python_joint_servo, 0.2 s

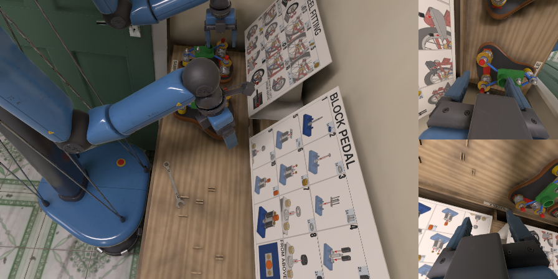R joints -11 10 117 0 -106 161, 523 -127 235, 34 7 -94, -48 87 -11, 80. L joints 10 12 104 0 -106 -100, 521 295 174, 16 2 -99, -99 0 -16, 80. Torso joints 815. Base. Camera 432 -544 865, 7 52 -85, 99 3 11
right.servo_j([-0.197, 0.167, 2.033, 0.000, -1.848, 2.811])
right.gripper.move(0.080)
left.servo_j([0.180, 0.205, 1.809, 0.006, -1.854, -1.750])
left.gripper.move(0.080)
torso.move(0.815)
base.move(0.000, 0.000, 0.000)

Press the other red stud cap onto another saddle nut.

right.servo_j([-0.198, 0.169, 2.032, -0.003, -1.851, 2.814])
left.servo_j([0.191, 0.206, 1.809, -0.004, -1.851, -1.767])
